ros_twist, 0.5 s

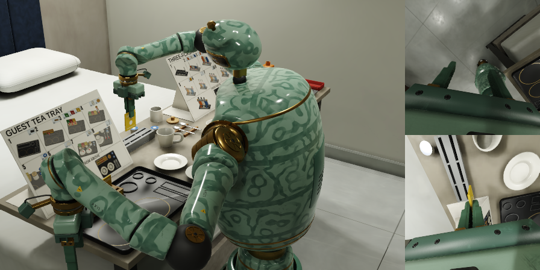R 583 -262 169, 1 1 -100, -97 24 -1, 4. L 329 532 198, 0 0 -100, 38 -93 0, 70. Base. Camera -199 1261 903, 28 -85 -44, -95 -31 0

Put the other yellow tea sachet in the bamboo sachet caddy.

right_twist: {linear: {x: -0.111, y: 0.212, z: 0.006}, angular: {x: 0.06, y: -0.02, z: 0.00}}
right_gripper: {position: 0.000}
left_twist: {linear: {x: 0.000, y: 0.000, z: 0.000}, angular: {x: 0.00, y: 0.00, z: 0.00}}
left_gripper: {position: 0.070}
cmd_vel: {linear: {x: 0.000, y: 0.000}, angular: {z: 0.000}}
